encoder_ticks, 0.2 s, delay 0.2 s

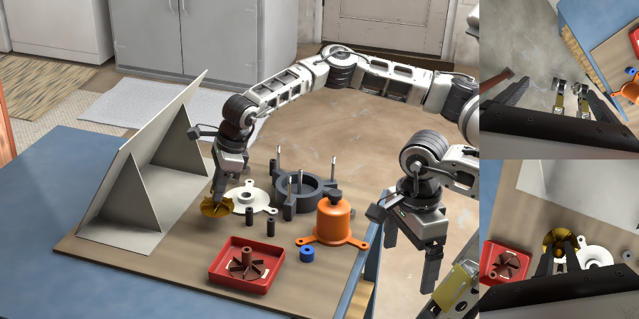R joints 105 34 -111 62 -82 71 34, 627 -275 100, 27 -3 -96, -12 -99 0, 21. L joints 128 44 -108 95 117 -97 49, 434 213 233, 0 0 -100, 0 -100 0, 110. Torso joints 349. Base. Camera 949 946 963, -25 -81 -52, -95 30 -1
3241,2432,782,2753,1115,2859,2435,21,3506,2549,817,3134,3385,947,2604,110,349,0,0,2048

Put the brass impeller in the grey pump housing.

3381,2576,735,3052,1082,2921,2695,0,3506,2549,817,3136,3384,947,2604,110,349,0,0,2048
